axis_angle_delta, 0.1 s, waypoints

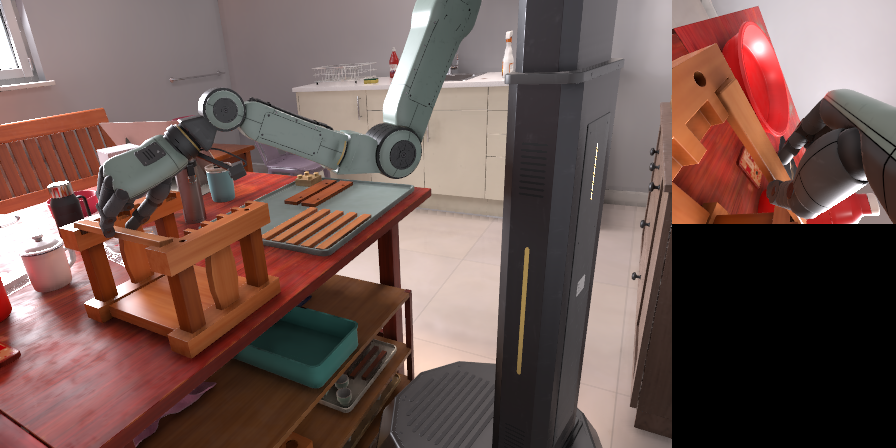R 377 623 210, 54 26 -80, -18 96 20, 10, tips 18 37 148, 21 78 150, 8 53 80, -13 50 71. Base. Camera -407 902 469, 65 -66 -36, -73 -68 -9

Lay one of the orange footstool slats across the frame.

position: 0.0 0.2 -0.4; rotation: -0.99 -0.14 0.00 4.0; gripper: 0.0; thumb: 0.0 0.3 -0.1; index: 0.0 -0.4 -0.1; middle: 0.0 0.1 -0.1; ring: 0.0 0.0 0.0
base: 0.0 0.0 0.0
